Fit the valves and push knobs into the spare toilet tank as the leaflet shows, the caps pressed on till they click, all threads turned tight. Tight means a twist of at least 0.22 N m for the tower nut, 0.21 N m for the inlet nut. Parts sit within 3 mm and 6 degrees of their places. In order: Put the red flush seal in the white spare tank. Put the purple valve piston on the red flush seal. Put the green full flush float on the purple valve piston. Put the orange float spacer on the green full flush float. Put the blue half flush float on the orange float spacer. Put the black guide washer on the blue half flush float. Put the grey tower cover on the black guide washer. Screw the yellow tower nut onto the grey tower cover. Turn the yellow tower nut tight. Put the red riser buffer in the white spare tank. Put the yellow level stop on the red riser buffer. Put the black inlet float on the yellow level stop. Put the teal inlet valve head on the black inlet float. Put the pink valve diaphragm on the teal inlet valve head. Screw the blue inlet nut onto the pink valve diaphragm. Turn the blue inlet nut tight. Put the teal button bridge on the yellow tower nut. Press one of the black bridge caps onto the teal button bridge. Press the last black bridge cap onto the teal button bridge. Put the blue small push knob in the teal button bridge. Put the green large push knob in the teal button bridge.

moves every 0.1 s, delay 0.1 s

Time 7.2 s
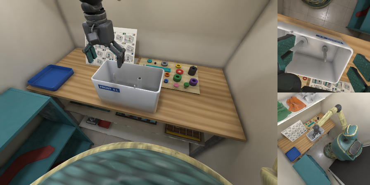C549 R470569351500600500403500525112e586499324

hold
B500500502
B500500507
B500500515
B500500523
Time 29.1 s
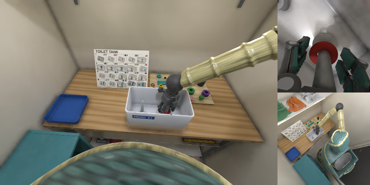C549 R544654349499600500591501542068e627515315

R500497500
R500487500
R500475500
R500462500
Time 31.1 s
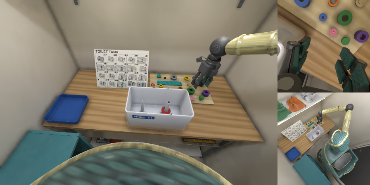C549 R597625379499600499598501522065e654515286

R541524522501504499500
R539525522501505500500
R539526523501505500500
R539528522500505499500
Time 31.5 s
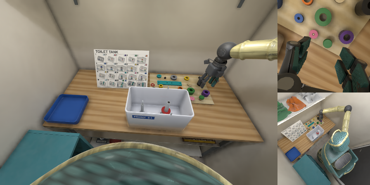C549 R615636389499600500599501515065e657524289

R536531520500505499500
R528534516501504499500
R520534512
R511529507
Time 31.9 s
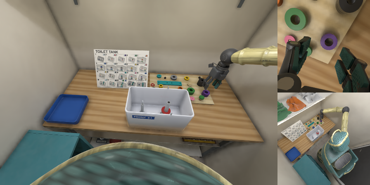C549 R629650397499600500600501508065e658534294

R504522503
R500512501
hold
hold
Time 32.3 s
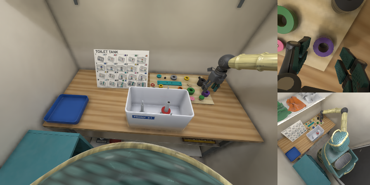C549 R632658398500600500600500508065e658540297

hold
hold
hold
R499508500
R499516500
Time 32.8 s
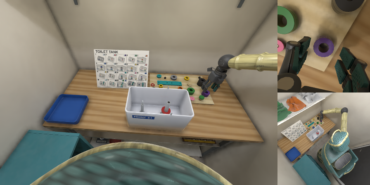C549 R632659399500600501600500508065e658540298

R499520501
R500517501
R499512500
R499505500
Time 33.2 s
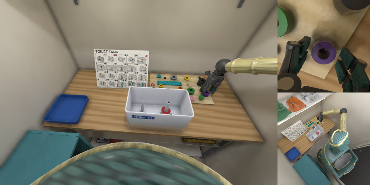C549 R631666399500600500600500508065e657544300

hold
hold
R500499500500500500474
hold
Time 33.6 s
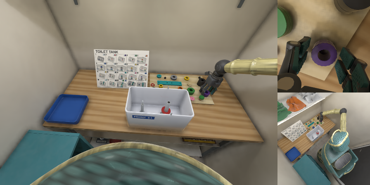C549 R631666399500600500600500508065e657544300

hold
hold
R500494499
R500484499
